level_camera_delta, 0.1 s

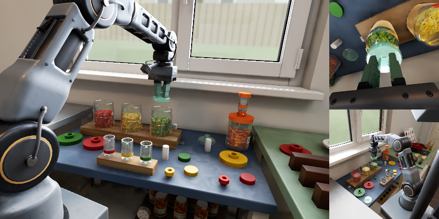R -3 144 750, 0 100 -1, -91 0 41, 21. Base. Camera 338, 1 27 96, 100 -5 0

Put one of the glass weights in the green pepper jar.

R501504499500500500492 B500500500
